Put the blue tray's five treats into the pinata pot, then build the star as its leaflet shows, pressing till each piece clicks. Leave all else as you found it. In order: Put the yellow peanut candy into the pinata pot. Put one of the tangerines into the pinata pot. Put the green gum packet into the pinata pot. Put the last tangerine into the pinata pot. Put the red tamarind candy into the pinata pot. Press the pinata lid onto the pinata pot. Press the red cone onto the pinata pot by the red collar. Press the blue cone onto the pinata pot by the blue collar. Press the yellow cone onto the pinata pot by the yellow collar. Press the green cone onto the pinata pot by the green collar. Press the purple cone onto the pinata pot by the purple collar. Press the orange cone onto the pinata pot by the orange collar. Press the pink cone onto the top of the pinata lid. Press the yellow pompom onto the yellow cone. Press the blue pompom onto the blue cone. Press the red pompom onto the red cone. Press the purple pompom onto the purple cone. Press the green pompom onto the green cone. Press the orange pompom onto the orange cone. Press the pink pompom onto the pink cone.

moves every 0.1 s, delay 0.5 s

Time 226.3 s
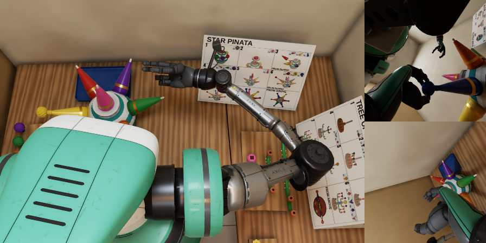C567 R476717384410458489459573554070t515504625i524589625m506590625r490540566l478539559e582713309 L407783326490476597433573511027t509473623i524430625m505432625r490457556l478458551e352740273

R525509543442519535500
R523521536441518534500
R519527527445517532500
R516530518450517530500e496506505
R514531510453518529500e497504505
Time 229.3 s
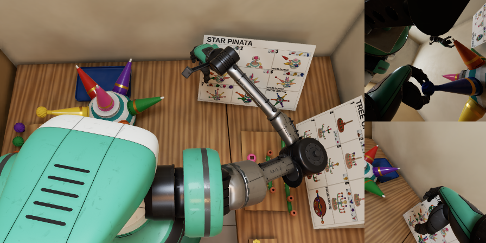C567 R514743396500600500462500593070t515504625i524589625m506590625r490540566l478539559e579716313 L408783327490476597433573511027t509473623i524430625m505432625r490457556l478458551e352740273

L497498496t501493499i499504499m500504499
R500500500 L498498495t499500500i500499500m499499500
Lt498500500i500499500m499498500
L499499496t499501499i500498500m500497500
Lt499501499i500498500m500497500
L499499498t501506500i500495500m500494500r500501501l500501501
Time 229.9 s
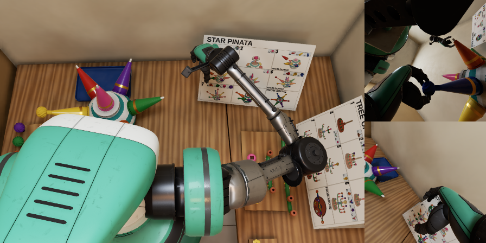C567 R515743397500600500463500593070t515504625i524589625m506590625r490540566l478539559e579716313 L407783326490477597433573511027t510474623i524430625m506432625r490457556l478458551e351739273

L495495491t503506501i499497500m501495500r500501502
L490492483499498499500t505504501i499499500m501497500r500502506l501502505
L481493486496493497500t504505501i499498500m501496500r500501504l501501504
L475497495493488496500t503503500i500498500m501498500l501501506
L472501506492485495500t501505500i500495500m500495500r500502503
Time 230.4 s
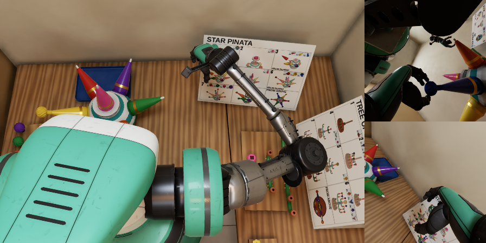C567 R514743396500600500463500593070t515504625i524589625m506590625r490540566l478539559e579716313 L407782325490477597432573511033t509476623i525427625m505429625r490457556l478458551e351739273

L472505512491484494500t501502500i500498500m500498500r500502503l500501503
L472506516491483494500t501505500i500495500m500495500r500501503
L473506516490483494500t501502500i500498500m500498500l500500501e498495492
L474505516489484493500t500505500i500495500m500495500e498494492
L476504517489485493500t500502500i500498500m500498500r500499501
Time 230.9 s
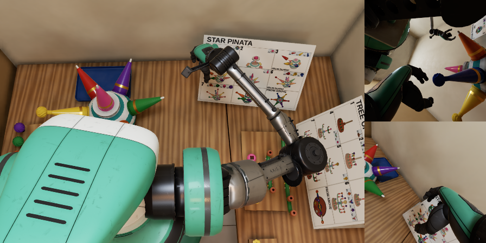C567 R515743396500600500463500593070t515504625i524589625m506590625r490540566l478539559e579716313 L398780320478484596435576498046t514484624i524423625m506423625r490459561l479460557e348734270

L479502519488486493500t500505500i500495500m500495500r500499501
L483502521486487493500t500502500i500498500m500498500r500499501
L488500523485489491500t500505500i500496500m500496500
L493498525484492491500t500502500i500498500m500498500
L499495525484495490500t500503500i500497500m500497500
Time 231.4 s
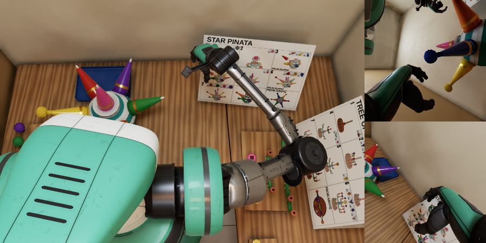C567 R515743397500600500463500593070t515504625i524589625m506590625r490540566l478539559e579716313 L383784328452505587449579468058t515489624i524417626m506416625r490461565l478461559e346732268

L504493525483497490500t500502500
L510492525483500489500
L514491526484502489500
L516491525484503489500
L517490525484504489500
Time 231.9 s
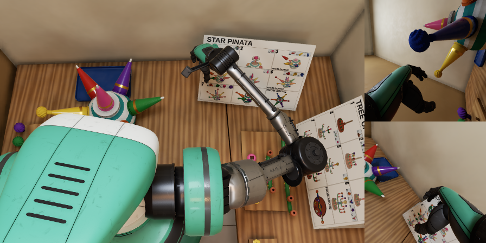C567 R515743397500600500463500593070t515504625i524589625m506590625r490540566l478539559e579716313 L376785339439533572468573440067t515494624i524412626m506412625r490460566l478461559e342726270

L517490525484504488500
L517490525484504488500
L518490525484504488500
L518490526484504488500
L517491526484504488500
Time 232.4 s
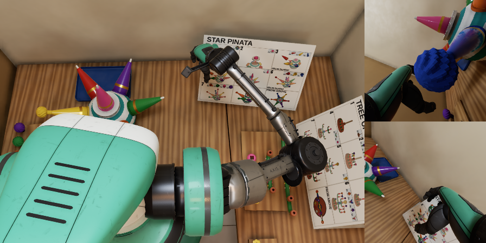C567 R515743397500600500463500593070t515504625i524589625m506590625r490540566l478539559e579716313 L382783351449563559479557421070t515496624i524411626m506411625r490460566l478461559e337717276

L517491526484504488500
L517491526484504488500
L517491526484504488500
L517492526484504488500
L518492525485504488500
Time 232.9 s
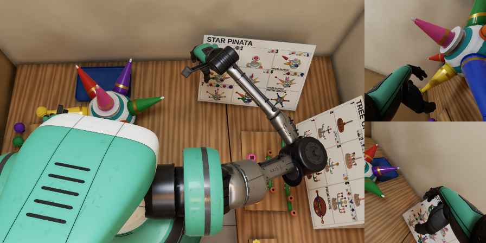C567 R515743397500600500463500593070t515504625i524589625m506590625r490540566l478539559e579716313 L392779364467585540482537409070t515496624i524411626m506410625r490460566l478461559e335711282

L516493522487503489500
L513494518489502491500
L509496513492502494500
L506497508494502496500
hold
